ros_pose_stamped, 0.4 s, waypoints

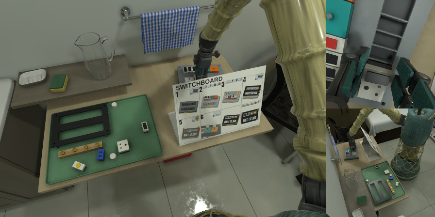R 591 -637 86, -1 1 -100, -60 80 1, 46. Base. Camera 367 64 800, 31 -47 -82, -83 -55 0
pose: {position: {x: 0.5909, y: -0.6374, z: 0.0856}, orientation: {x: 0.317, y: -0.949, z: -0.005, w: 0.002}}
gripper: {position: 0.0458}
base: {forward: 0.0000, left: 0.0000, turn_left: 0.000}

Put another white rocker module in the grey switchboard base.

pose: {position: {x: 0.5908, y: -0.6368, z: 0.0768}, orientation: {x: 0.319, y: -0.948, z: -0.006, w: 0.001}}
gripper: {position: 0.0344}
base: {forward: 0.0000, left: 0.0000, turn_left: -0.001}
